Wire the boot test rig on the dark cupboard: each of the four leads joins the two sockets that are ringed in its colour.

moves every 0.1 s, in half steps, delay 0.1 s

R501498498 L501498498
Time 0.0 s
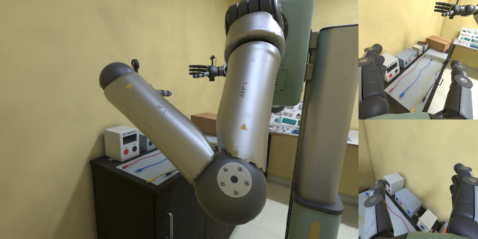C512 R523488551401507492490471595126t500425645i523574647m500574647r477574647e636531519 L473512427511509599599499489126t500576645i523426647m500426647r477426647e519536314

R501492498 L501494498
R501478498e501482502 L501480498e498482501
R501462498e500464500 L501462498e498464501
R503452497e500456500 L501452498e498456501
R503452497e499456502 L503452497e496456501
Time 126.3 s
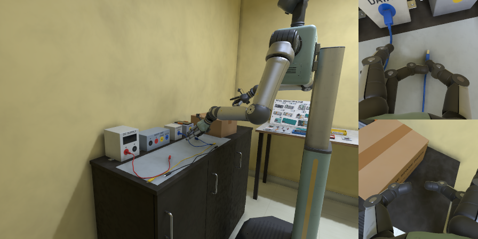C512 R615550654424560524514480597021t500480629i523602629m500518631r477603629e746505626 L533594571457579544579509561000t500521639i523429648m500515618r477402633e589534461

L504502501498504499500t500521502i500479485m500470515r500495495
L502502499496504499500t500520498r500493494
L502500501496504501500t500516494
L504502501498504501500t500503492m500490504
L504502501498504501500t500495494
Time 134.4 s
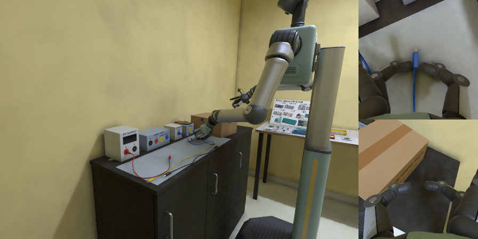C512 R615550654424560524514480597021t500480629i523602629m500518631r477603629e746505626 L541602578465581547589513545015t500515628i523398629m500483633r477397629e588535466

Lm500502499
hold
hold
hold
L499496496m500501499
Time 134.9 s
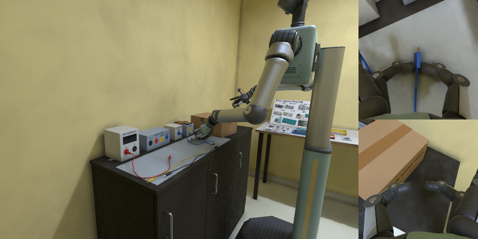C512 R615550654424560524514480597021t500480629i523602629m500518631r477603629e746505626 L541602578465581547589513545012t500515628i523398629m500486631r477397629e588535466

L499490496m500501500
L499484496
L499484496
L499488498
hold
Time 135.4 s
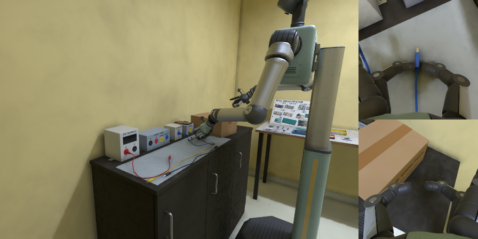C512 R615550654424560524514480597021t500480629i523602629m500518631r477603629e746505626 L541599578465581547589513545011t500516629i523398629m500487631r477397629e588535465

hold
hold
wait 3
L499500496500490500500t500499500m500501500
L499502496500480500500
L501502496500486500500
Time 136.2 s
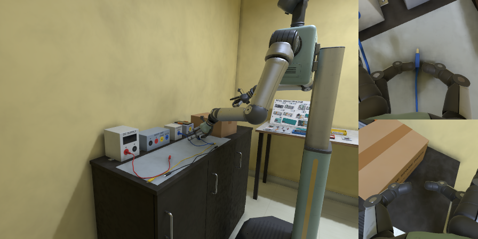C512 R615550654424560524514480597021t500480629i523602629m500518631r477603629e746505626 L540599578463581546587513547011t500515629i523398629m500487631r477397629e588536466

L499500496500494500500
hold
hold
hold
hold
hold
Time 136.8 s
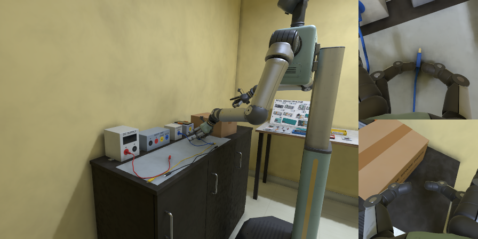C512 R615551654424560524514480597021t500480629i523602629m500518631r477603629e746505626 L540599577460581543584513553010t500515629i523398629m500488631r477397629e589536467

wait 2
L504498501
L509498504
L512498505
L512500505
L512500505
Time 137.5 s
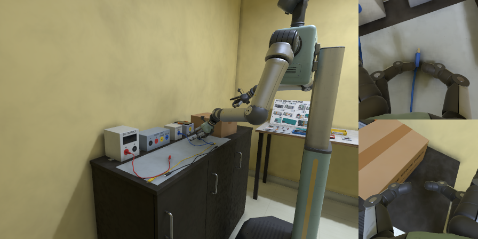C512 R615551654424560524514480597021t500480629i523602629m500518631r477603629e746505626 L542599578460581543584513553010t500515629i523398629m500488631r477397629e589536467

L512500505
L507502502
L502506499
L499506498
L499506496
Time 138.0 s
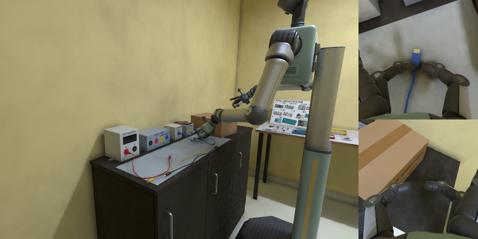C512 R615551654424560524514480597021t500480629i523602629m500518631r477603629e746505626 L544600580460581543584513553009t500515629i523398629m500488630r477397629e590537468

hold
Lm500499501
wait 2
L501504496
L498506494
Lm500498502
L498506492e493496498
L495506491m500497503
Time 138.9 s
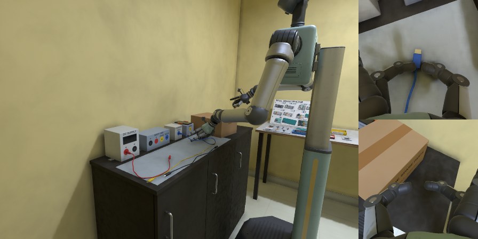C512 R615551654424560524514480597021t500480629i523602629m500518631r477603629e746505626 L543601580460581544584513553008t500515629i523398629m500489629r477397629e590537468

L495506491
L498506492
L498506492m500496504
Lm500495504
hold
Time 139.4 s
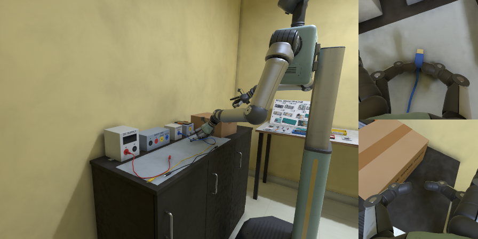C512 R615551654424560524514480597021t500480629i523602629m500518631r477603629e746505626 L542601579460581544584513553009t500515629i523398629m500489629r477397629e589536468

hold
Lm500495505
L498508492m500494505
hold
L496508493
Lm500493506
hold
Lm500492506
Lt500499499
Lm500491506
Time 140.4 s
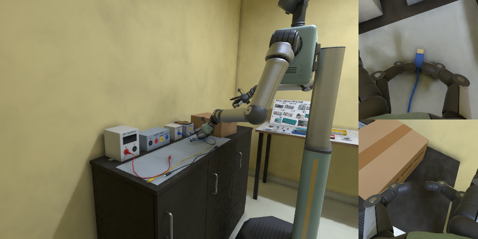C512 R615550654424560524514480597021t500480629i523602629m500518631r477603629e746505626 L542601579460581544584513553008t500515629i523398629m500489629r477397629e589536468

L496510493
hold
L495510491t500498500m500491507
L494512491
Lm500492506
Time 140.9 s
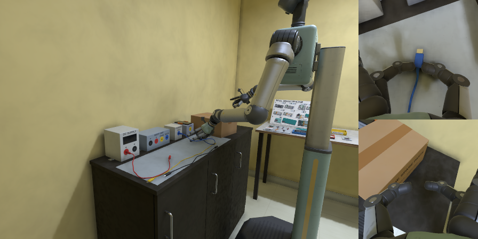C512 R615550654424560524514480597021t500480629i523602629m500518631r477603629e746505626 L542601578460581544584513553013t500515629i523398629m500484633r477397629e589536467

Lm500500499
Lm500502499
Lt500501500m500503498
Lm500504497
L501502496t500498499i500502502m500511494r500502502
L501500496t500494497i500505504m500516491r500506505
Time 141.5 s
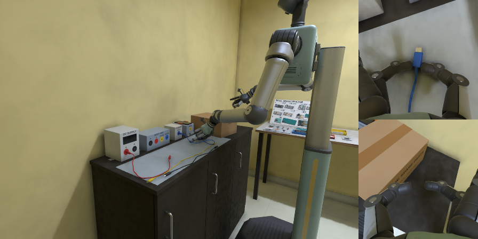C512 R615550654424560524514480597021t500480629i523602629m500518631r477603629e746505626 L541602578460581544584513553014t500514628i523398629m500483633r477397629e589536467

Lt500492496i500506505m500518490r500506505
Li500506505r500506505
Li500506505r500506505
Li500507505r500506505
Lt500491495i500507504r500506505
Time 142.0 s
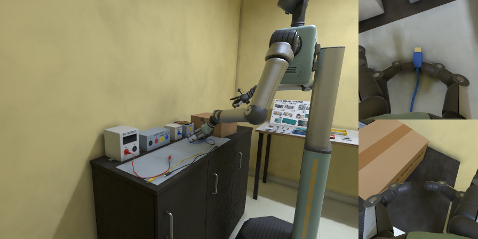C512 R615550654424560524514480597021t500480629i523602629m500518631r477603629e746505626 L541602578460581544584513553011t500514629i523405635m500485632r477404635e589536467

Li500507504r500507505
Li500507504
Li500507504
Li500507504
Li500506503
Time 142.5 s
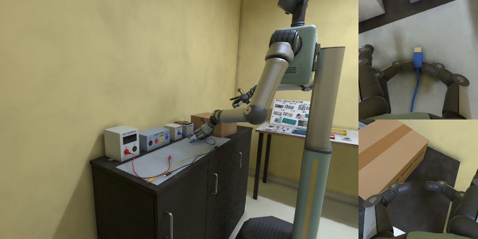C512 R615550654424560524514480597021t500480629i523602629m500518631r477603629e746505626 L541601578460581543584514553011t500514629i523415641m500486631r477407637e589536467

hold
L501500498
L501494498
L502488499
L502484499
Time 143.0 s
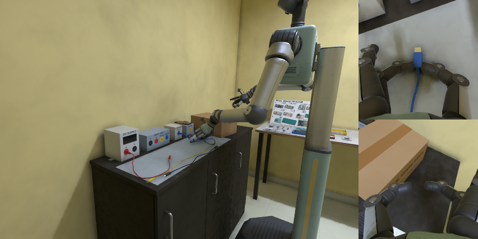C512 R615551654424560524514480597021t500480629i523602629m500518631r477603629e746505626 L541601578460581543584514553011t500514629i523421644m500486631r477409639e589536467

L501488498t500492495i500502501m500514492
Lt500495497m500510495
Lt500496498m500508496
hold
Lt500495497i500499500m500510495
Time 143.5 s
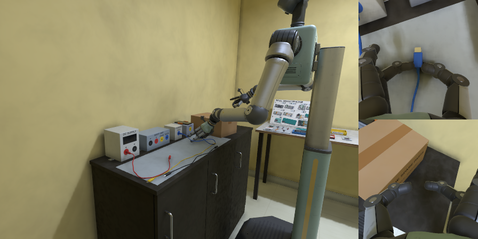C512 R615550654424560524514480597021t500480629i523602629m500518631r477603629e746505626 L541599578460581543584513553011t500515629i523422645m500486632r477413641e589536467

L502496499t500492495i500497499m500514492r500497498
L502490499t500490493i500498499m500518489
L501486498i500501500r500498498
L499486496t500489493
L499490498r500499499
L501496498
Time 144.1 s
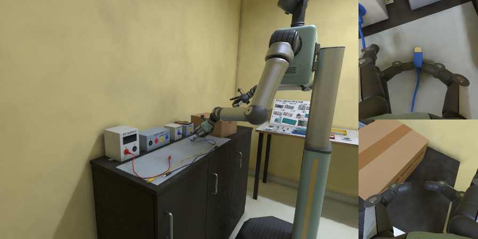C512 R615550654424560524514480597021t500480629i523602629m500518631r477603629e746505626 L541597578460581544584513553011t500515629i523422645m500486631r477414642e589536466

hold
L501500498
L501496498
L499470498500498500500
L496442495500496500500e498498499
L477430477496490501500e497498497
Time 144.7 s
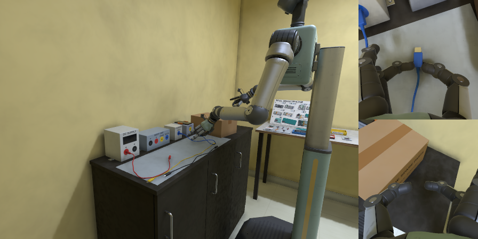C512 R615551654424560524514480597021t500480629i523602629m500518631r477603629e746505626 L541594578460581543584513554011t500515629i523422645m500486631r477416643e589536466

L455436456494484500500e503500497
L436460441494482500500t500487492m500521487
L424484434494480500500t500489493i500501500m500518489
L421496430492478500500
L423498430492478502500
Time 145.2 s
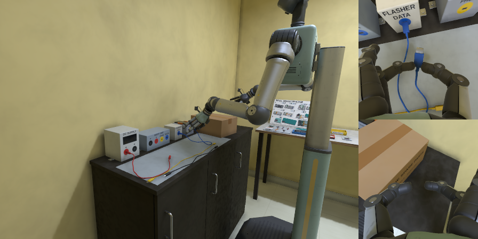C512 R615551654424560524514480597021t500480629i523602629m500518631r477603629e746505626 L525581564454583532574516565010t500514629i523423645m500487631r477416643e591536465

L420498428492476502500e478492496
L418500429492476502500e473490499
L418516444492480500500e467488507
L421534459494482500500
L437546482494486502500t500488492i500499500m500519488
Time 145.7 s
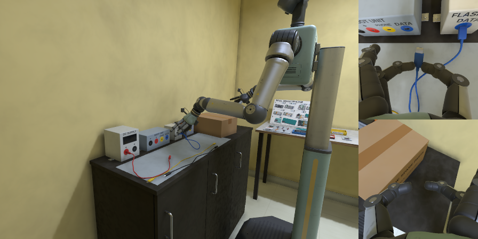C512 R615550654424560524514480597021t500480629i523602629m500518631r477603629e746505626 L505583549449584517561521577010t500514629i523423645m500487631r477416643e586534465

L459548503t500486491m500522486
L481530507499498502500t500484489m500524483
L497510503t500482487m500527480
hold
Lt500485490i500503502m500522485r500497498
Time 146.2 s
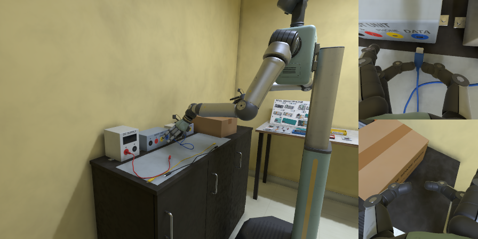C512 R615551654424560524514480597021t500480629i523602629m500518631r477603629e746505626 L495593548447584511555524580010t500514630i523422645m500487631r477416643e579532469

Lt500489492i500504502m500517490
Li500502501
L498498501498498494500r500496497
L496496501492494486500i500498499
L494494502488492478500
